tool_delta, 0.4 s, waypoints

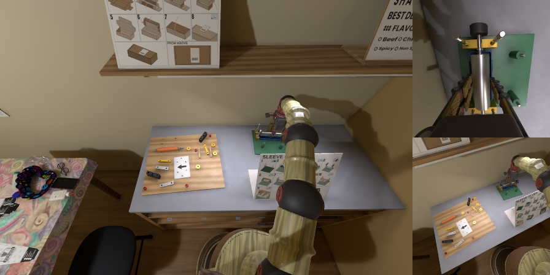R 474 861 710, 0 100 0, -8 0 -100, 43. Base. Camera 932, 0 79 61, 100 0 0

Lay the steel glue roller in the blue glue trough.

R501500507500500500490 B500500500
